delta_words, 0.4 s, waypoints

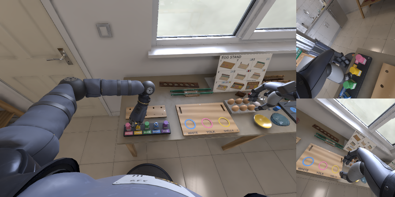R 436 362 251, 0 100 0, 16 0 99, 29, tips 15 25 124, 23 69 125, 6 69 125, -10 40 66, -22 39 59. L -66 589 282, 1 100 0, 52 -1 86, 29, tips 16 -25 124, 24 -69 125, 6 -69 125, -10 -41 62, -22 -40 56. Base. Head 9 53. Camera 1504, 0 79 61, 100 0 0

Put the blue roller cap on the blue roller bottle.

R right 0 close 1t500500500i500500500m500500500r500500500l500500500 L right 0 open 1t499500500i500500500m500500500r500500503l500500503 B507500481
